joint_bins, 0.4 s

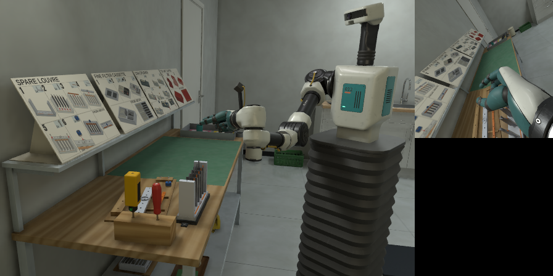R joints 51 -10 52 -85 -109 162, 570 -318 367, 46 -84 -29, -88 -47 -4, 12, tips 14 28 126, 22 67 128, 6 42 70, -10 43 56, -22 42 51. Torso joints 446. Base. Camera 1362 501 580, -68 -69 -23, -72 70 2

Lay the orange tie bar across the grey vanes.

128 128 128 128 128 128 255 129 107 125 129 148 125 128 168 156 128 127 134 128 127 132 128 128 128 128
